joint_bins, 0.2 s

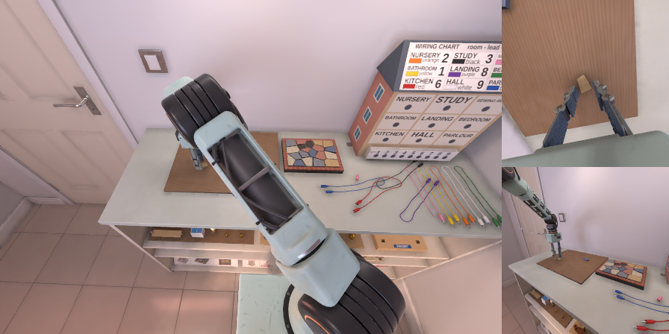R joints -45 61 -18 66 18 56 114, 547 364 47, 0 -1 -100, -100 -3 0, 37. Torso joints 437. Base. Camera -4 137 706, 62 2 -78, 3 -100 0

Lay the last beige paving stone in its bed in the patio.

128 132 128 126 129 127 128 68 128 128 128 128
